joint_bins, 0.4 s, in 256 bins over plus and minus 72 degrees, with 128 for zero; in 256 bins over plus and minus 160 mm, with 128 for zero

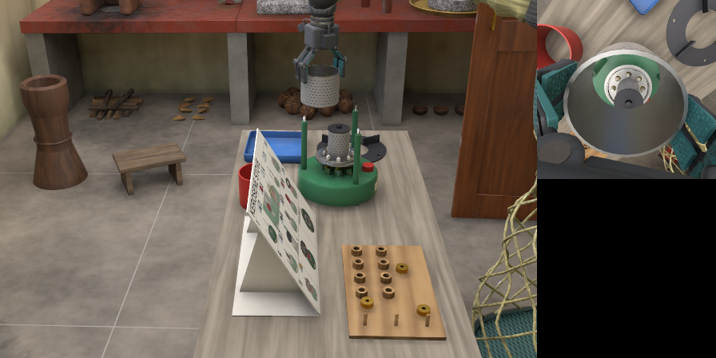R joints 104 59 80 110 96 89 -54, 699 -302 328, 1 -1 -100, -97 -25 -1, 105. Torso joints 733. Camera 1159 1411 943, -16 -87 -47, -98 19 -2

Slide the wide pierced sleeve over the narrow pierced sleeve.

124 124 126 139 124 122 142 217 128
